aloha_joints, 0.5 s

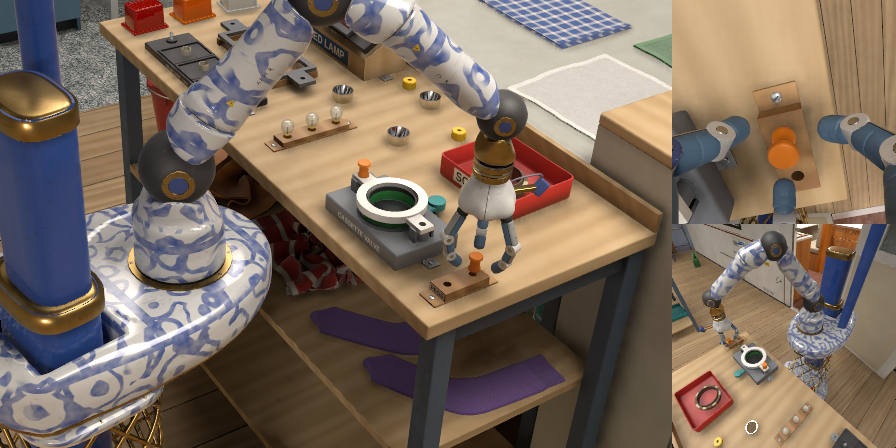R joints 33 30 -6 101 4 50 102, 428 -285 57, -2 1 -100, -80 -60 1, 55, tips 0 -36 146, 31 17 147, -30 18 146. Torso joints 519. Base. Camera -722 -1158 1099, 57 59 -57, 74 -67 5
[0.572, 0.528, -0.111, 1.755, 0.066, 0.880, 1.785, 0.39, 0.000, -0.036, 0.146, 0.031, 0.017, 0.147, -0.030, 0.018, 0.146, 0.519, 0.000, 0.000, 0.000]

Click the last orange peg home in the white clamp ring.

[0.571, 0.539, -0.110, 1.774, 0.070, 0.844, 1.781, 0.30, 0.000, -0.028, 0.146, 0.023, 0.013, 0.147, -0.024, 0.014, 0.146, 0.519, 0.000, 0.000, 0.000]
